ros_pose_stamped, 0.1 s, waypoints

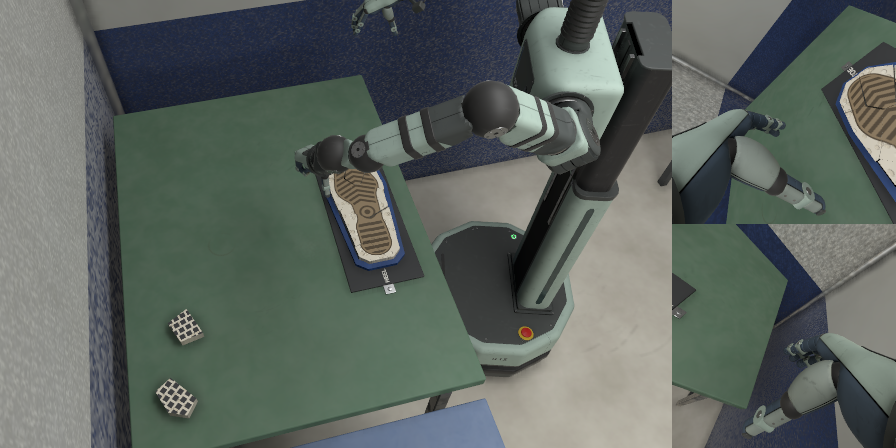R 460 -218 211, -1 0 -100, 100 0 -1, 81, tips 13 -10 103, 18 89 104, 3 90 105, -11 90 102. L 576 224 159, 2 -1 -100, -60 80 -2, 81, tips 12 11 103, 20 -89 104, 5 -90 105, -8 -33 56. Base. Camera 478 1071 1178, 3 -58 -81, -100 -7 0
right_pose: {position: {x: 0.4598, y: -0.2185, z: 0.2109}, orientation: {x: -0.707, y: -0.707, z: 0.002, w: 0.003}}
right_gripper: {position: 0.0806}
right_thumb: {thumb_x: 0.0125, thumb_y: -0.0104, thumb_z: 0.1033}
right_index: {index_x: 0.0178, index_y: 0.0890, index_z: 0.1043}
right_middle: {middle_x: 0.0033, middle_y: 0.0896, middle_z: 0.1053}
right_ring: {ring_x: -0.0105, ring_y: 0.0899, ring_z: 0.1022}
left_pose: {position: {x: 0.5761, y: 0.2237, z: 0.1586}, orientation: {x: -0.315, y: 0.949, z: -0.008, w: 0.006}}
left_gripper: {position: 0.0806}
left_thumb: {thumb_x: 0.0122, thumb_y: 0.0108, thumb_z: 0.1031}
left_index: {index_x: 0.0202, index_y: -0.0889, index_z: 0.1044}
left_middle: {middle_x: 0.0054, middle_y: -0.0897, middle_z: 0.1053}
left_ring: {ring_x: -0.0081, ring_y: -0.0335, ring_z: 0.0557}
base: {forward: 0.0000, left: 0.0000, turn_left: 0.000}

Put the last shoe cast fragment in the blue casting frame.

right_pose: {position: {x: 0.4599, y: -0.2190, z: 0.2107}, orientation: {x: -0.707, y: -0.707, z: 0.001, w: 0.000}}
left_pose: {position: {x: 0.5791, y: 0.2219, z: 0.1624}, orientation: {x: -0.334, y: 0.943, z: -0.008, w: 0.005}}
left_thumb: {thumb_x: 0.0123, thumb_y: 0.0101, thumb_z: 0.1037}
left_index: {index_x: 0.0201, index_y: -0.0885, index_z: 0.1047}
left_middle: {middle_x: 0.0053, middle_y: -0.0907, middle_z: 0.1052}
left_ring: {ring_x: -0.0081, ring_y: -0.0335, ring_z: 0.0558}
base: {forward: 0.0001, left: 0.0000, turn_left: 0.000}
